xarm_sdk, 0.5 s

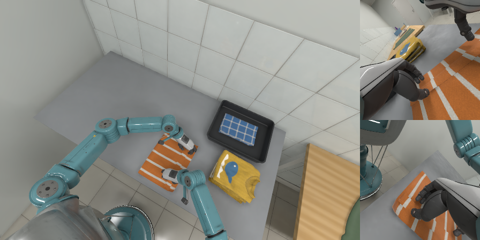R 480 53 812, 3 -5 -100, -41 91 -5, 24, tips 16 28 124, 21 65 125, 4 68 125. L 641 120 812, 3 -8 -100, -40 91 -8, 27, tips 16 -27 124, 21 -68 125, 4 -69 125. Base. Camera 383 -37 1692, 35 33 -88, 77 -63 7
right.set_servo_cartesian([479.7, 53.3, 811.7, -177.0, 0.3, -155.8])
right.set_gripper_position(213)
right.move_thumb(15.6, 27.8, 123.8)
right.move_index(21.0, 65.5, 125.0)
right.move_middle(3.7, 68.3, 125.0)
left.set_servo_cartesian([640.9, 120.4, 811.9, -175.4, -0.3, -156.1])
left.set_gripper_position(238)
left.move_thumb(15.5, -26.6, 124.2)
left.move_index(21.0, -68.2, 125.2)
left.move_middle(4.2, -68.8, 124.9)
base.move(0.0, 0.0, 0.0)

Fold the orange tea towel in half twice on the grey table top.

right.set_servo_cartesian([479.1, 58.0, 809.2, -179.2, 0.1, -157.1])
right.set_gripper_position(228)
right.move_thumb(14.6, 26.3, 124.6)
right.move_index(21.0, 67.1, 125.6)
right.move_middle(3.7, 66.9, 125.1)
left.set_servo_cartesian([638.7, 124.2, 809.2, -177.2, -0.2, -157.3])
left.set_gripper_position(228)
left.move_thumb(15.6, -26.2, 124.5)
left.move_index(21.0, -66.8, 125.2)
left.move_middle(4.3, -68.0, 125.8)
base.move(0.0, -0.2, 0.0)
